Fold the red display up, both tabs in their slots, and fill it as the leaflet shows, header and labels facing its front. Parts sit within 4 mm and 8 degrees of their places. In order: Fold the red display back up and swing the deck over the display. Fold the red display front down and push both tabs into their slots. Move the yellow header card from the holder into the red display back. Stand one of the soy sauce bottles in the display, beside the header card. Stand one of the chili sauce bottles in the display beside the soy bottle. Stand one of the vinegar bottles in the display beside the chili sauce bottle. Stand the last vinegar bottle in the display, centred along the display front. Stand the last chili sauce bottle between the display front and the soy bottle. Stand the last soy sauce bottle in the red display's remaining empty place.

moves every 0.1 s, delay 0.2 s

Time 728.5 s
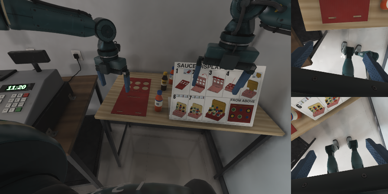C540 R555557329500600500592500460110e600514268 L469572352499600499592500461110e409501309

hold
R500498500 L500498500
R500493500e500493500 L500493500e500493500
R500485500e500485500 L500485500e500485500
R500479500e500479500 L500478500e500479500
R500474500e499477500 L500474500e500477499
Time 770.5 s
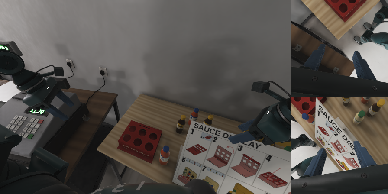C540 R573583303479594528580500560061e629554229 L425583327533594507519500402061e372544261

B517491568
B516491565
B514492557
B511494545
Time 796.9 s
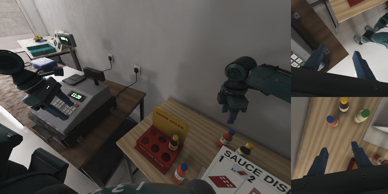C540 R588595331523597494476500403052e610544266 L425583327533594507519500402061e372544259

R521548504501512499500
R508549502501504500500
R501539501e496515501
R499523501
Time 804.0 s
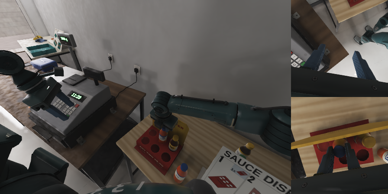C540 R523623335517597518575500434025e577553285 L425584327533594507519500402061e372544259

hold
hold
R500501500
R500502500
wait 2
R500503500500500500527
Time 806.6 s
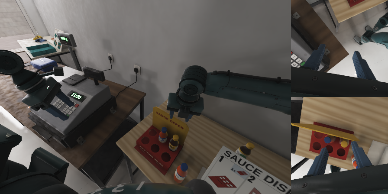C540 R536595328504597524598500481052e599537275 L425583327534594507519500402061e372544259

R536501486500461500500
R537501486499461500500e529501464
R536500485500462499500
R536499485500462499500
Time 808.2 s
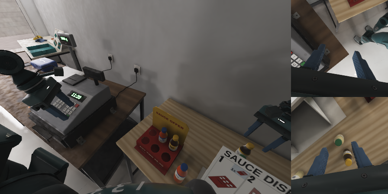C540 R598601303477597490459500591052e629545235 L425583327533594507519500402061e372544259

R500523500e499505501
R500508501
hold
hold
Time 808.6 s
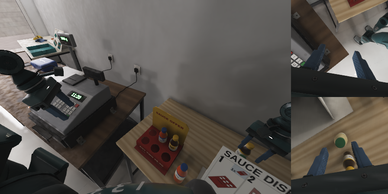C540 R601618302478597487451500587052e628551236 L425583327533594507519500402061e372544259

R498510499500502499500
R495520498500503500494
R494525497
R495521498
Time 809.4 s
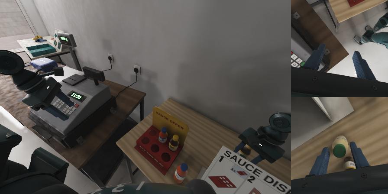C540 R598628301478597488453500588046e627555237 L425583327533594507519500402061e372544259

hold
hold
R500499500500500500493
hold
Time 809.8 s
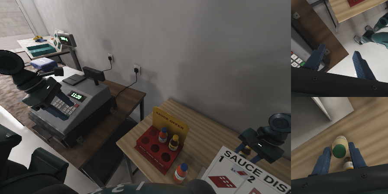C540 R598629301478597488453500588039e627555237 L425583327533594507519500402061e372544259

R500500500500500500493
hold
R500500500500500500493
hold
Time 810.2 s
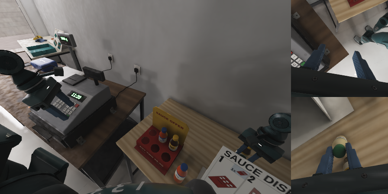C540 R598628301478597488453500588027e627555237 L425583327533594507519500402061e372544259

R500500500500500500493
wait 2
R500485500
R500469499
R500457500
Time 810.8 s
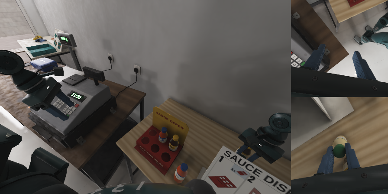C540 R598628301478597488453500588025e627555237 L425583327533594507519500402061e372544259

R500455500e504479495
R500453500
R500454500
R498454500500501500500
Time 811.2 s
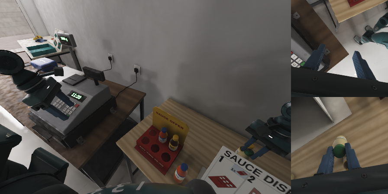C540 R598613301478597488453500588025e629549235 L425583327533594507519500402061e372544259

R494455501500504500500
R480460505500515500500
R465467510500526500500
R455481513500533500500e496488511
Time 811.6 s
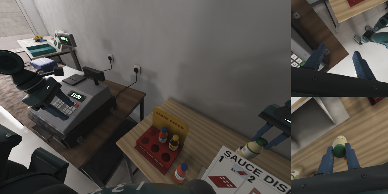C540 R598596301478597489455500589025e629542234 L425583327533594507519500402061e372544259

R451493514500537500500
R450499514499538501500
R451500514500538501500
R451500514500539501500
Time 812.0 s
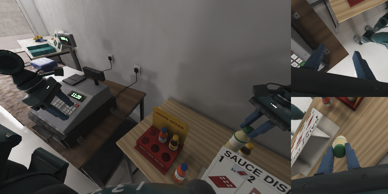C540 R580584307476597500499500600025e628537239 L425583327533594507519500402061e372544259

R451500513500539501500
R451499514500539501500e480489533
R452499514500539501500e474485536
R454500515500539501500
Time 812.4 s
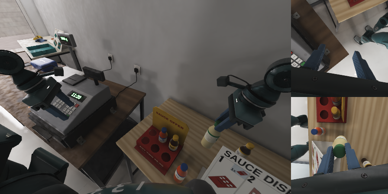C540 R560584312479597513552500586025e622536250 L425583327533594507519500402061e372544259

R455500516500540501500
R458499520500539501500
R461500524499539501500
R463499528500539500500
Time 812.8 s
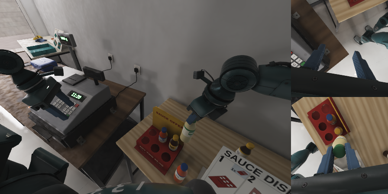C540 R539584319489597522590500545025e610530266 L425583327533594507519500402061e372544259

R465499531500539500500e446492530
R468499534501539501500e443494526
R471501536501538501500e443500521
R473511534501536500500e443508517
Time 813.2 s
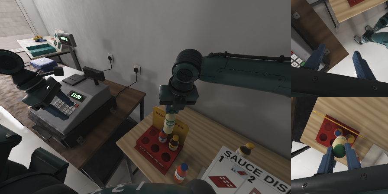C540 R523584330503597524599499490025e588527280 L425583327533594507519500402061e372544259

R477522529500531500500e447515513
R486532518500520500500
R495536509501510501500
R500538503501504501500
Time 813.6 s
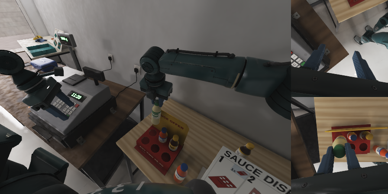C540 R513588342514597520584499446025e564530288 L425583327533594507519500402061e372544259

R501537500
R500535499500501500500
R500532500
R500520500e497507500
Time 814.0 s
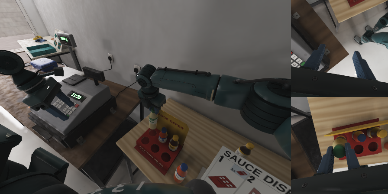C540 R510605346516597519576500434025e560539289 L425583327533594507519500402061e372544259

Re499500500
hold
hold
R502504499
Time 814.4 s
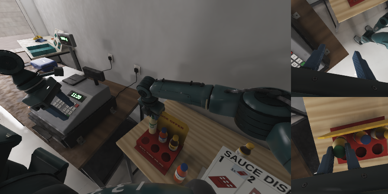C540 R510613346516597519575500434025e559543289 L425583327533594507519500402061e372544259

R503510499
R502513499
R501514500
R500518500
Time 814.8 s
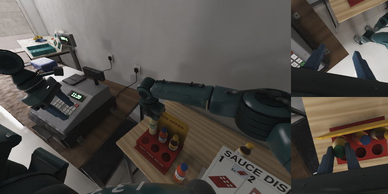C540 R511615345516597519575500434025e559544289 L425583327533594507519500402061e372544259

R499522500
R499521500
R500516500
R500508500
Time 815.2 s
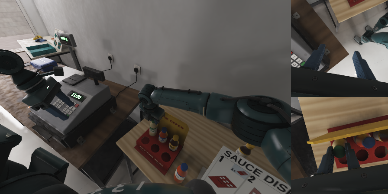C540 R511623345516597519575500434025e558549289 L425583327533594507519500402061e372544259

hold
hold
hold
hold
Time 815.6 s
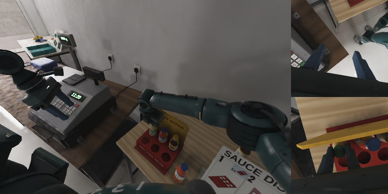C540 R511627345517597519575500434025e557552289 L425583327533594507519500402061e372544259

R500501500
hold
hold
R499501499500500500527
hold
R500501500
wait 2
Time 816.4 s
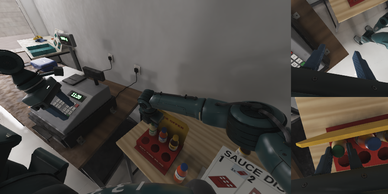C540 R510627345517597519575500434035e557552288 L425583327533594507519500402061e372544259

hold
hold
hold
R497484497
R495466494e505477502
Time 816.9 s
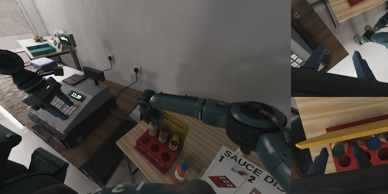C540 R511627345516597519575500434052e557552288 L425583327533594507519500402061e372544259

R496449495e507466502
R498440497
R500435497500501500500
R506435495500503500500
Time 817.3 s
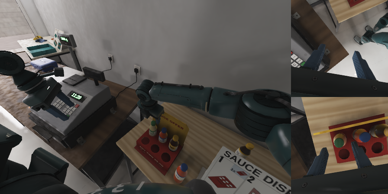C540 R509616344517597519575500434052e559544289 L425584327533594507519500402061e372544259

R523446487499510500500e524467493
R540460477499518500500
R553479469500523500500
R559494466500525500500
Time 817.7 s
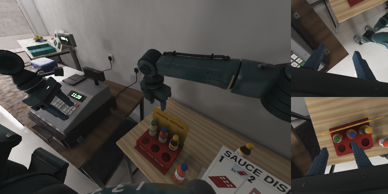C540 R513589341517597518571500429052e566530288 L425583327534594507519500402061e372544259

R561501464499527501500e555495477
R561502464499527501500
R561502463499527500500
R560502463499527500500
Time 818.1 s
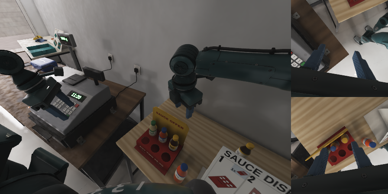C540 R539583326522597510538501407052e588524280 L425583327534594507519500402061e372544259

R560502464499527500500e546501461
R560502464499527501500e542500457
R560502464499527501500
R559501464499527500500
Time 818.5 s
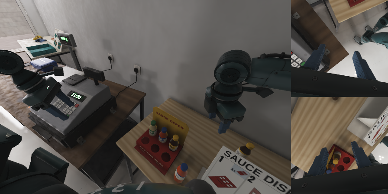C540 R565584311524597501500501400052e608524265 L425583327534594507519500402061e372544259

R559501465499527500500
R558501465500527500500
R558501465500527500500e521507445
R558500465500526500500e516507445
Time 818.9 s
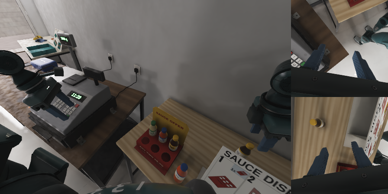C540 R590584296521597491462500408052e624527244 L425584327534594507519500402061e372544259

R558500466500526500500e511509449
R558500466500526500500e507511452
R557501466500526500500e504512455
R558501466500526500500e501512461
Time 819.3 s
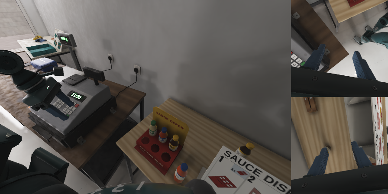C540 R615584281516597485430501429052e631530221 L425583327534594507519500402061e372544259

R558501466500526500500e499510467
R558501466500526500500e497507472
R558502467500526500500
R556507468500525500500
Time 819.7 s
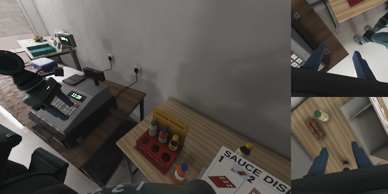C540 R639584267509598480408500461052e632535203 L425584327533594507519500402061e372544259

R549523473500522500500
R539540479500517500500
R523555488500510499500
R509562496500504499500
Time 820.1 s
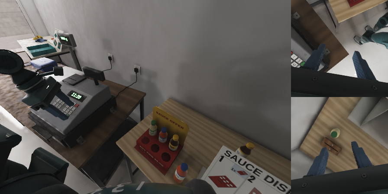C540 R661590254500598478400499495052e631538196 L425583327533594507519500402061e372544259

R502558500
R500545501
R499525501
R499508501
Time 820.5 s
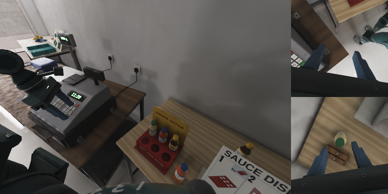C540 R665614251499598478400500501052e631541198 L425583327533594507519500402061e372544259

hold
hold
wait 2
R500505499507501500500
R500509498514503500497
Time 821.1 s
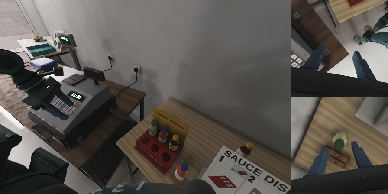C540 R665618251500598478400500501052e632542199 L425583327533594507519500402061e372544259

R500513497516503500500
R500516499513502499496
R500518500507501500500
R500517500
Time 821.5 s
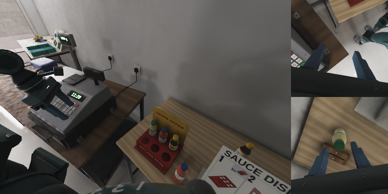C540 R665622251500600493400500504049e630543192 L425583327533594507519500402061e372544259

R501511500501500500500
hold
hold
R499499500500500500493
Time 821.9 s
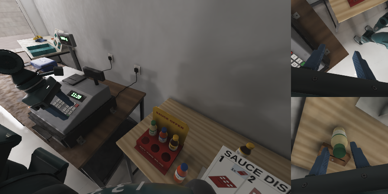C540 R665628250500600500400500504046e630543190 L425583327533594507519500402061e372544259

hold
R500500500500500500493
R500500500500500500493
R500500500500500500493
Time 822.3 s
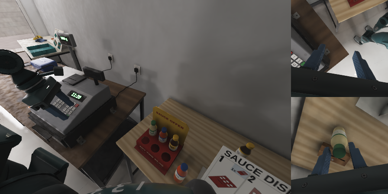C540 R665628251500600500400500504039e630543190 L425583327533594507519500402061e372544259

R500500500500500500493
R500500500500500500493
R500500500500500500493
hold
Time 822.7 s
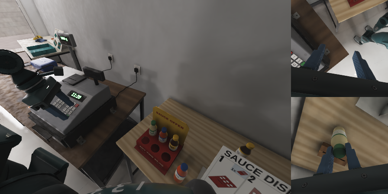C540 R665628251500600500400500504026e630543190 L425583327533594507519500402061e372544259

R500500500500500500493
R500500500500500500504
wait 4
R500485500
R500469500
R500457500
R500454499
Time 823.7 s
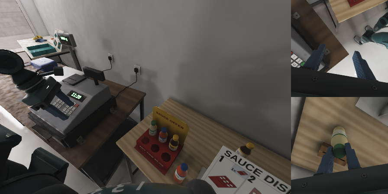C540 R665626250500600500400500504025e629543189 L425583327533594507519500402061e372544259

R500453500
R500453501
R499453502499499500500
R495454505499496500500
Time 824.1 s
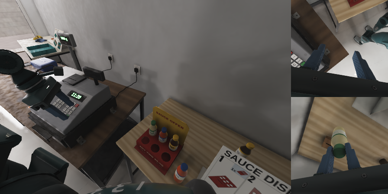C540 R665607251500600500400500504025e628542185 L425583327533594507519500402061e372544259

R484460519500488500500
R473470533500479500500
R464484544500473499500e506490526
R460494550500469499500e506488531
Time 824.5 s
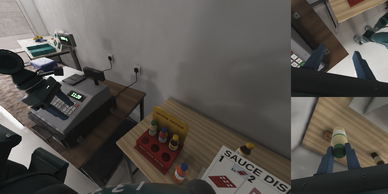C540 R664590252500600500400500500025e628541187 L425583327533594507519500402061e372544259

R457499552500468500500e507489538
R457500552500467500500e505489542
R455500551500467500500
R454499548501467500500
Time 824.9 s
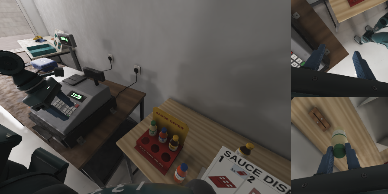C540 R646585274500600500410500455025e632537200 L425584327533594507519500402061e372544259

R450499543500467501500
R446499537500466500500
R441499529500466500500e493492538
R437499523501467500500e492493534
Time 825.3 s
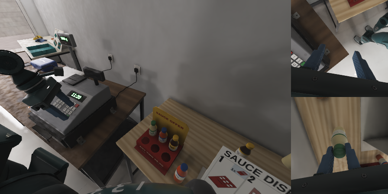C540 R626585294500600500442500418025e632533219 L425583327533594507519500402061e372544259

R435499517501467500500e490494534
R435500514500467500500e488495535
R435499513500467500500e484495539
R434499512500468500500e481494540
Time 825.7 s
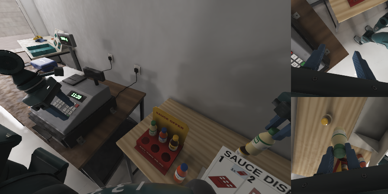C540 R600585305501600500488500401025e628531234 L425583327533594507519500402061e372544259

R434500512500468500500
R435500513500468500500
R435500513500468501500
R434499513500468501500
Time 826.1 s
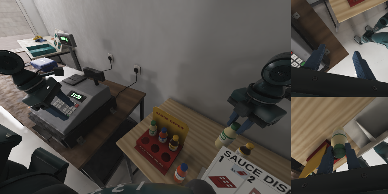C540 R576585309501600500530500405025e620528252 L425583327533594507519500402061e372544259

R434499513500467500500e457497541
R435500513500467500500e453497538
R435500513500468500500e450498534
R437502513501469500500
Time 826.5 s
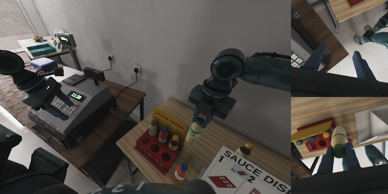C540 R544585316500600500575500434025e604528270 L425583327533594507519500402061e372544259

R446512511501474500500
R459524509500480500500
R477534505500489500500
R492537502
